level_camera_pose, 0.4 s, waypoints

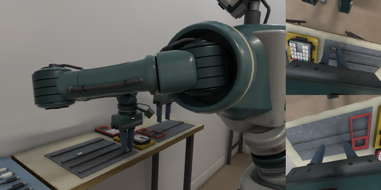R 102 283 1009, 0 100 0, -64 0 -77, 55. L -48 315 751, 0 100 0, -65 0 -76, 20. Base. Camera 341, 0 17 99, 100 -2 0
R525571502500600500436500423055 L488579438500600500435500424020 B500500500

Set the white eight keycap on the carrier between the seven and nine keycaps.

L488577438500600500435500424010
